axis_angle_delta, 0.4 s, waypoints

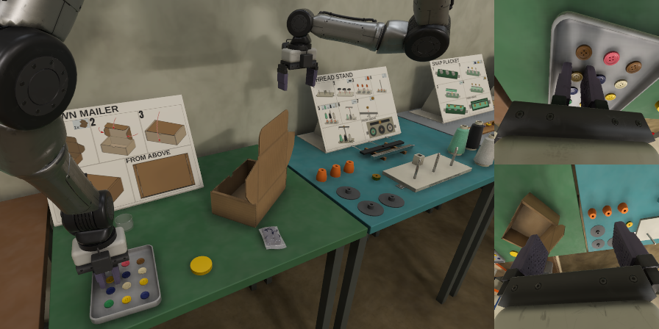R 350 -201 299, 0 0 -100, 0 -100 0, 94. L 106 428 16, 0 0 -100, -6 -100 0, 17. Base. Camera -447 379 541, 78 -40 -48, -45 -89 0

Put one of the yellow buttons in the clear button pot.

left position: 1.0 -0.2 2.5; gripper: 1.3
base: 0.0 0.0 0.0
